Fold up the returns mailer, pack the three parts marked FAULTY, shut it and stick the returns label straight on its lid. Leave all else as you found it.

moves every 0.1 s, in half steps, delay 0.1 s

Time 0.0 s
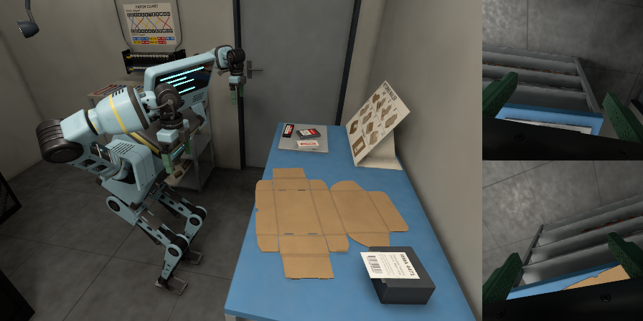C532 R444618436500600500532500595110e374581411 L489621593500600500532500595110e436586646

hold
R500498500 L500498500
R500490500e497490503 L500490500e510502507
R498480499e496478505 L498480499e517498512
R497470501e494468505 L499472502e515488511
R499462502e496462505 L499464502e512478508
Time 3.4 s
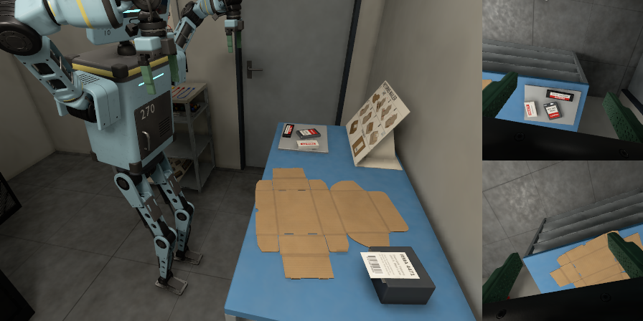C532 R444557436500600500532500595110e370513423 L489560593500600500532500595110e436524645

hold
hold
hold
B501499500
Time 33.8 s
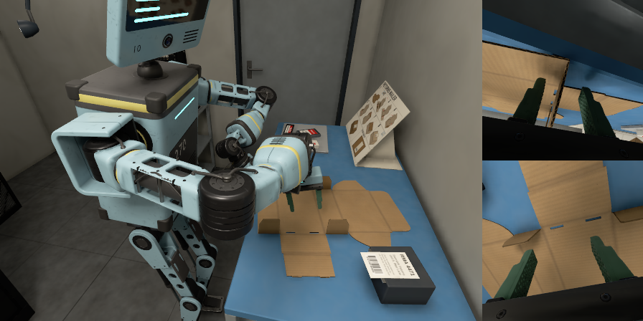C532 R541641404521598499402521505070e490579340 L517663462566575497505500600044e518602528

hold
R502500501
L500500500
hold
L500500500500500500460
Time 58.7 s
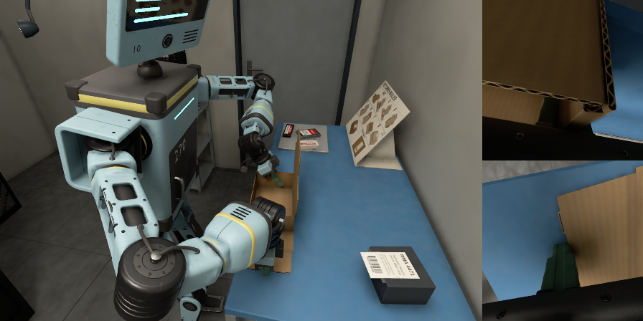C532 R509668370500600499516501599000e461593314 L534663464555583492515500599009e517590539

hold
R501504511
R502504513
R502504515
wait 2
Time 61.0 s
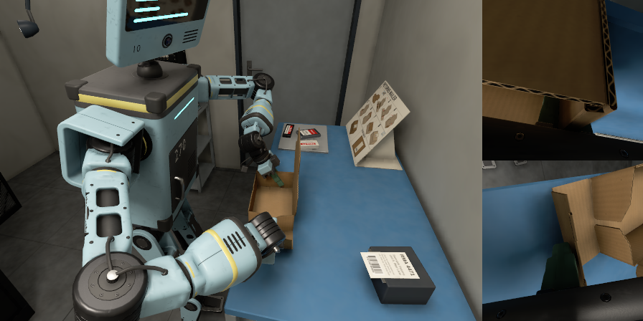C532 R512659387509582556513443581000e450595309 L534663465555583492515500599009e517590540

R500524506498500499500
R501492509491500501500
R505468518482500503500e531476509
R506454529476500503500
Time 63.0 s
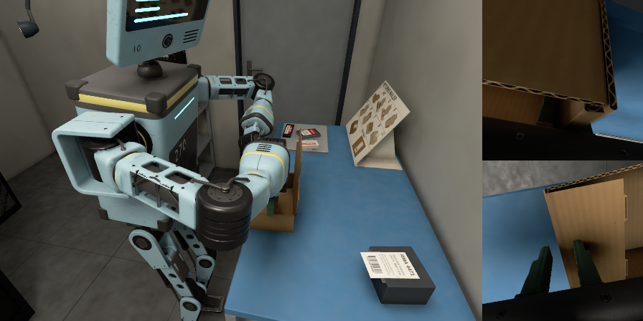C532 R516648410500600500516500599036e489583338 L534663465555583492515500599009e517590539

R502500501500500500530
hold
hold
R503504499499500497500
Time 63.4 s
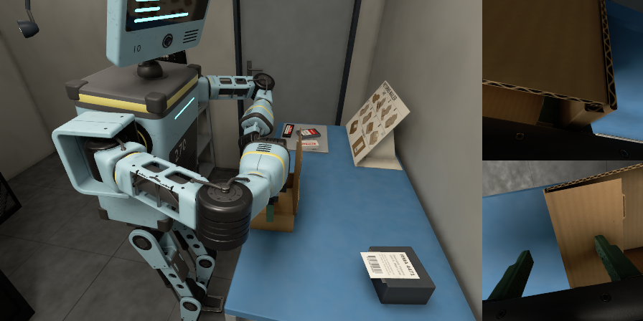C532 R516648410500600500516500599080e489583338 L534663465555583492515500599009e517590539

R508512496497502489500
R515524492494502477500
R523536488494502467500
R528542485493502460500
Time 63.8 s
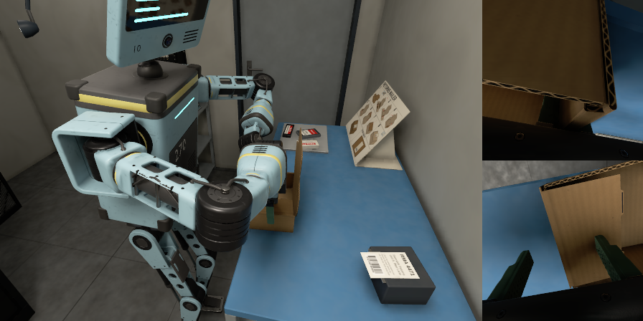C532 R518651409512599498516500599080e488585338 L534663464555583492515500599009e517590539

R526542489492500460500
R523536493491500462500
R514522496495500475500
hold
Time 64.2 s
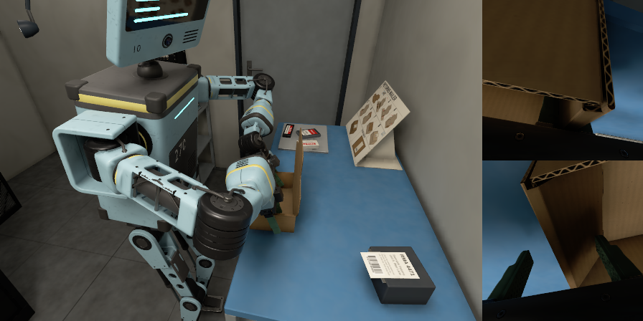C532 R522659407537593494516500599081e488589338 L534663464555583492515500599009e517590539

hold
hold
R502502501497502489460
R506502502494502477460
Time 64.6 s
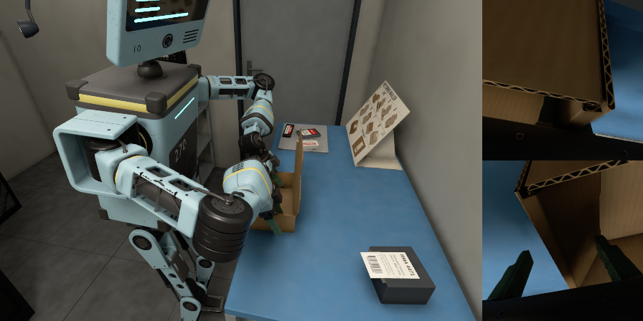C532 R523659407540591494516500599081e487590338 L534663464555583492515500599009e517590539

R503502503495500475460e507508513
R503498503496500480460
R501498503497500489460
R500500500499500497463
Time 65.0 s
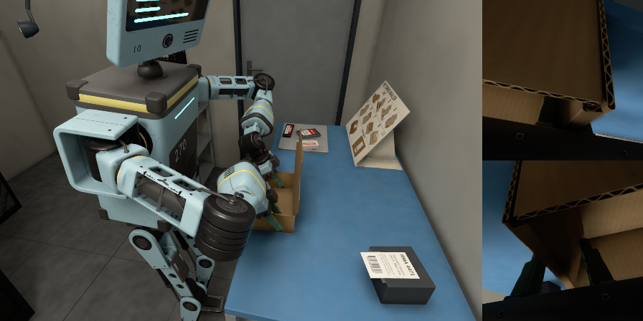C532 R523660409555583491516500599030e489592340 L534663464555583491516500599009e518590539

hold
hold
hold
hold
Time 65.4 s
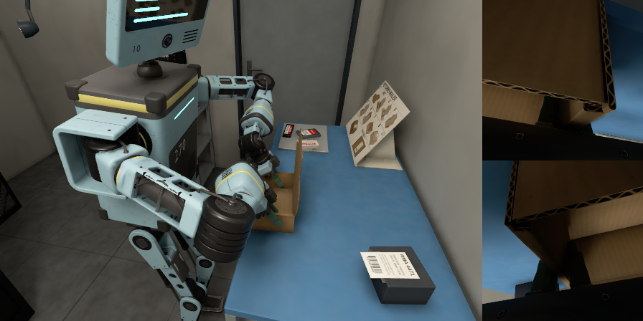C532 R523659408556583493516498599012e488592339 L534663464555583491515500599010e517590539

hold
hold
R503508499497502501497
R503512499
R503520499
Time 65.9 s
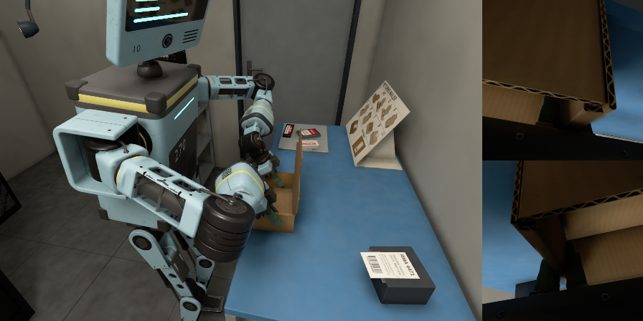C532 R523659408556583492515499599009e488592339 L534663464555583491515500599009e517590539

R503528499497504501507
R503536499499504502507
R501532498499502502507
R501526498497502501500
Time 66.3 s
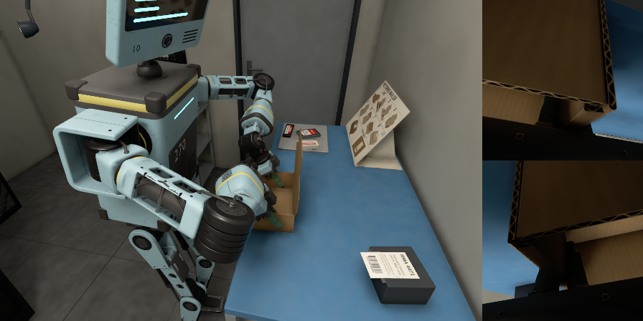C532 R523663408555583492516499599010e488594340 L534663464555583492515500599009e517590539

R501518498
R501514498
hold
hold
R526508491 L526506491
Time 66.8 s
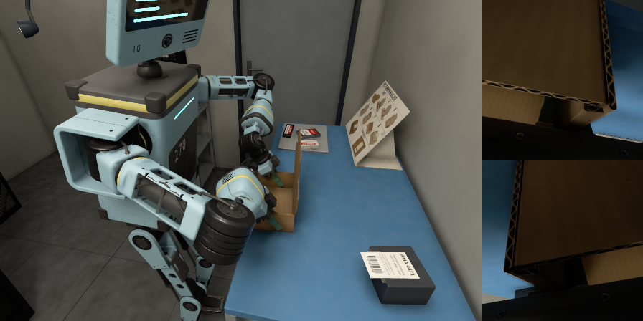C532 R523664408555583492515499599010e488595340 L534663464555583492515500599009e517590539

R549504484e504488501 L553510485
R569502479e504484501 L570512482
R578502478e503488503 L577512482501498498500
R580502479e505492506 L579512481
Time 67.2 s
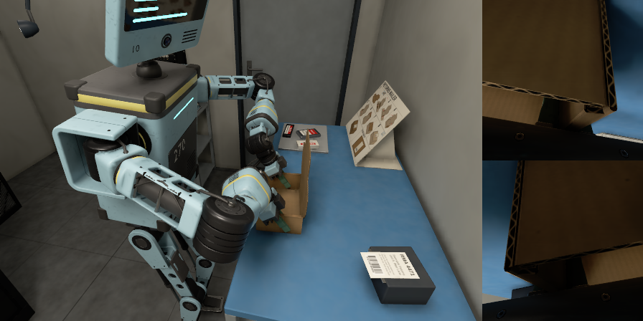C532 R533664405555583492515499599010e488592339 L544664461555583491516500599010e518588536

R580502479e508494509 L577510482
R577502480e509494511 L574510483499498497500
R569502481499502497500e509496511 L567510485
R543502488 L542510492
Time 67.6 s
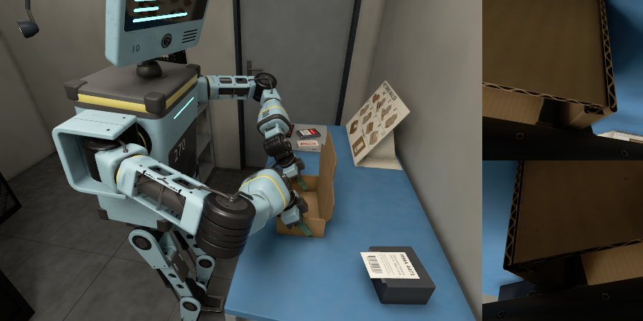C532 R548664402554583492515499599010e489590341 L558664458554584492515500599009e520588532

L518510497
R505502497
hold
hold
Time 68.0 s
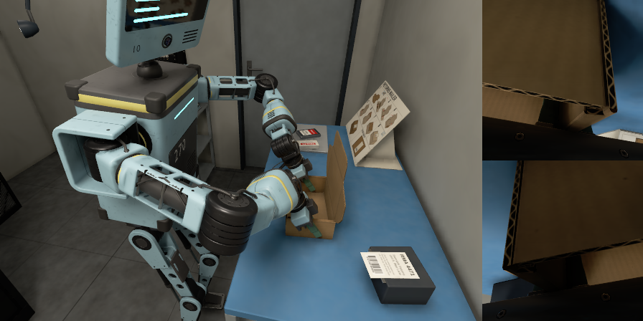C532 R553664401555583492515499599010e490590341 L563664456554583492514500599009e520588531

B500505497
B501512492
B502520487
L506510508 B502526484
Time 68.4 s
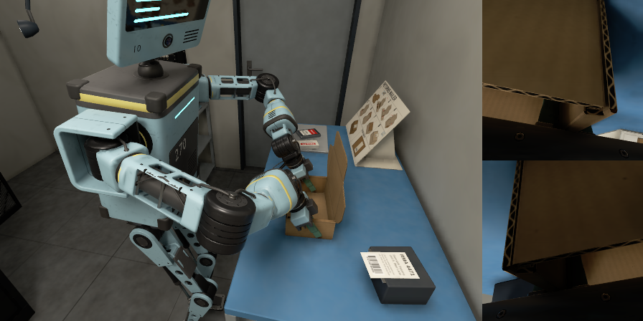C532 R553664401555583492516499599010e489590343 L564664457554583491516501599009e522588532

B502529482
B502529482
B502526483
B502520487
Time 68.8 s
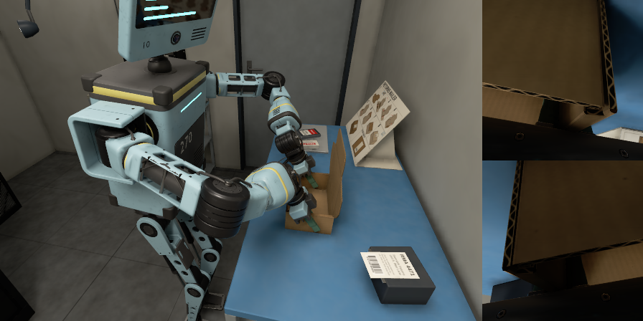C532 R553664407554583489522499598010e486590351 L567664462554583488521501598009e529588538

R503502499498502499500 B501512492
hold
hold
R499500497500500500530 L499498497500500500540 B500500500
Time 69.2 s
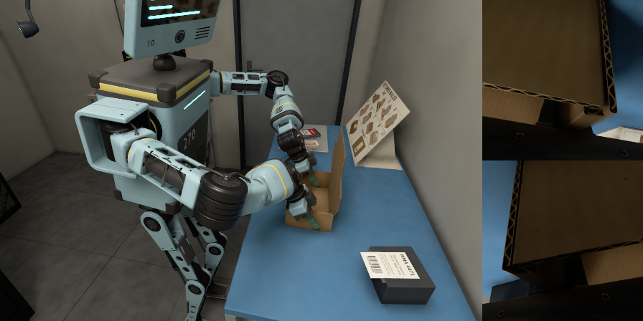C532 R554664409554583487524499597010e486590356 L569664464553583487523501597009e533588541

R496494499501500503500 L496492499499500502540
R480468502502500507500 L482466503502500507540
R463436505502500513500 L465438510505500512540
R444416504503502518500e486440479 L454412519505500518540e496438526
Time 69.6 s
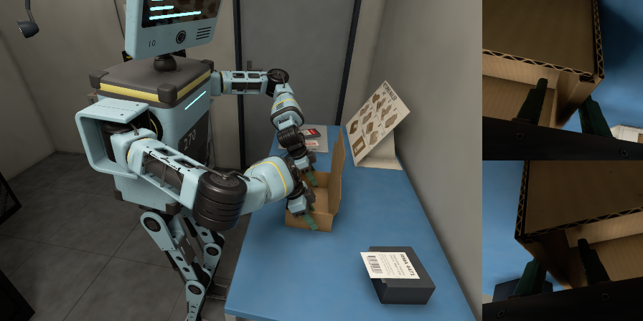C532 R550657409549586489524499597040e484586353 L565656464549587488524500597053e533583544

R434414496504502522500e479438473 L455410536507498525540
R427432471504500520500e457452455 L486432571505490525532
R422454442504500516500e433468438 L520466605504484522500
R419468425504500514500e417480430 L534486621502482521500
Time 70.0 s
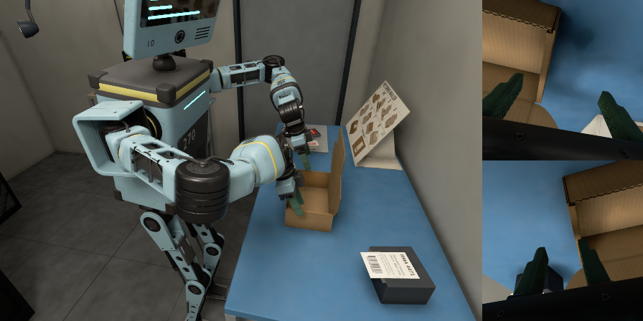C532 R534641403538592490525500597040e475575344 L561641479534594493517501598100e529573557

R418476418504500514500e406486431 L535492624500482519500
R419478416502500513500e400490438 L531498623501484517500
R419478416503500511500e393494446 L529500624502484515500
R424480422503500511500 L528504626502484515500
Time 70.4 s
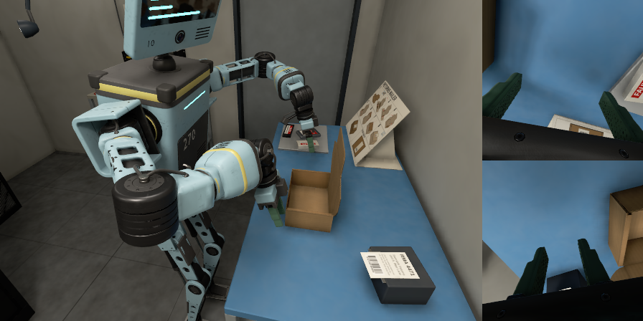C532 R517636385530595493525499597040e453573330 L568640506522598497505502600100e520573575

R435484434501500511500 L526504625502484515500
R462490461 L526504625502486513500
L526504625502486513500
L528504626500484515500e472502529
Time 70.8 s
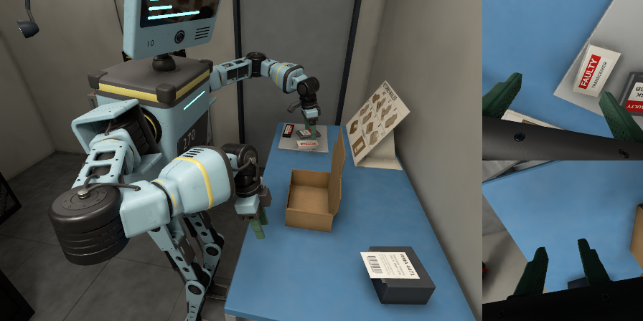C532 R507633376526596494525500597040e440573326 L574640531513599499495502600100e513575584

R502502501 L527504623500486515500e479500521
L525510621502488513500e488504511
L525522616503488511500
L522538597502492507500
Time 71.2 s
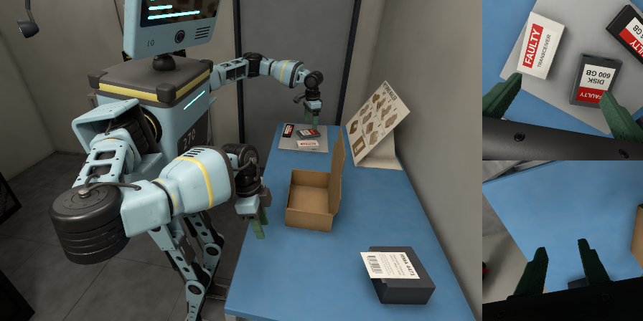C532 R508633376526596493525500597040e440573326 L580643561502600500483501599100e509576589

L516550572501496504500
L508534536
L503510509
hold
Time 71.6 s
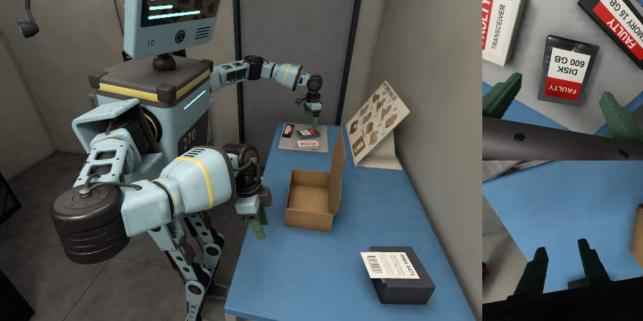C532 R508633377525596493525500597040e440573326 L582650571500600500482500598100e509579588

hold
hold
L500502500
L499518502
L496548505500498500500
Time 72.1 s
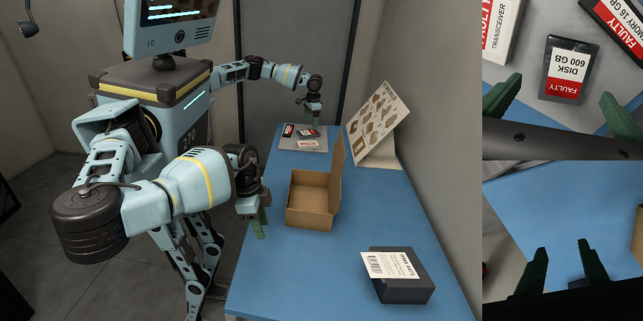C532 R508633377525596493525500597040e440573326 L582650571500600500482500598100e509580588

L496566505
L499562504
L499544502
L500520500e506500495
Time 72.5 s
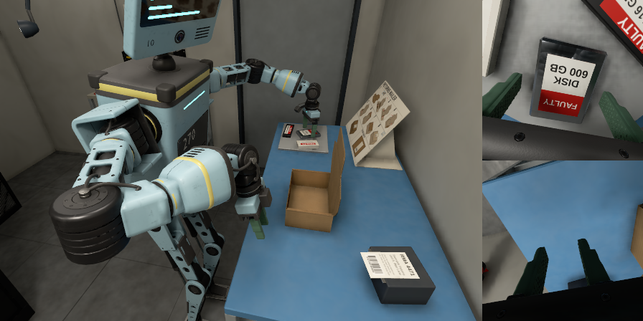C532 R508633377525597493525500597040e440573326 L582663572499600500481500598100e511585587

hold
hold
hold
hold
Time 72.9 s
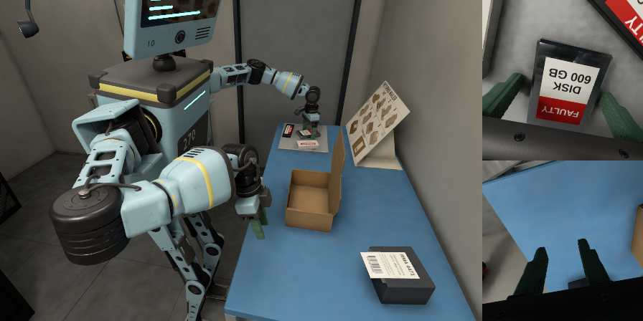C532 R508633376525596493525500597040e440573326 L582664571500600500481500598100e511584586

L500500500500500500474
hold
hold
hold
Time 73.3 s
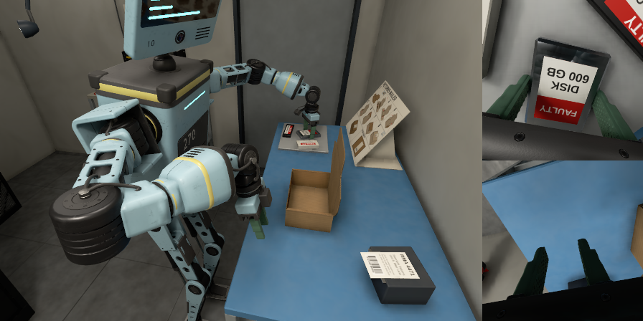C532 R508633377525597493525500597040e440573326 L582664572500600500481500598078e511584586

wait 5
L501498498
hold
hold
hold
L500458500
L500416494
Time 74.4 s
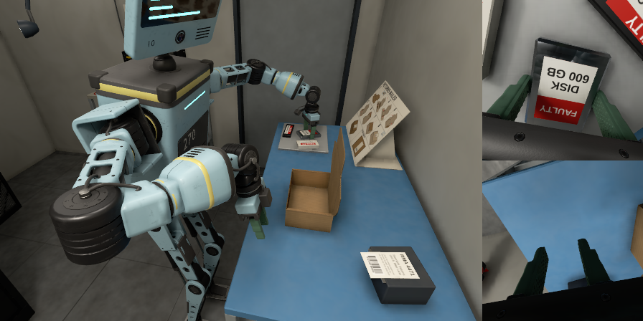C532 R508633377525597493525500597040e440573326 L582664571500600500481500598078e511584586

L494396467500504500500
L484404436502508501500
L478436403500514500500e506472494
L473472379500516500500e516482482
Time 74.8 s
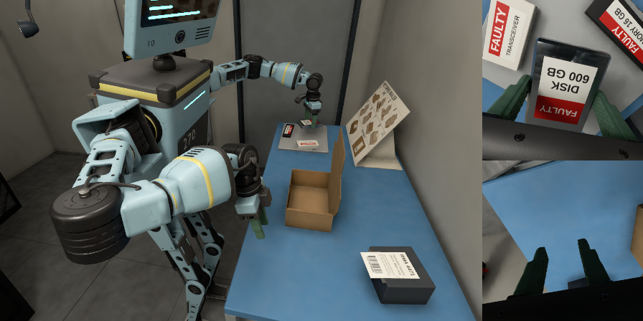C532 R508633377525596493525500597040e440573326 L580643562500600500485500599078e509576588

L469492369500516500500e528490471
L469498369499518502500e535492463
L469498369497518501500e539494455
L470496367498516499500e541494448
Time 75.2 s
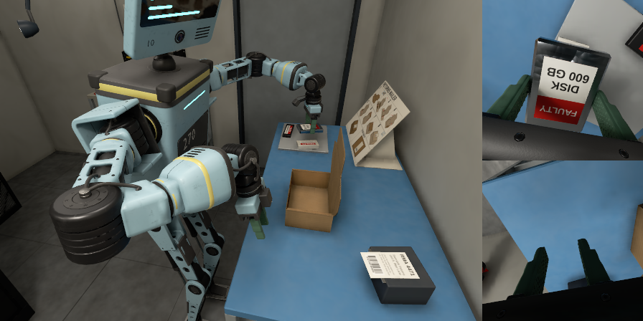C532 R508634377525597493525500597040e440573326 L573641533500600501498499600078e516574580

L470496367500516500500e542492440
L469498369500518500500e545494428
L471498370500516500500e543496421
L471502370500514500500e542498412
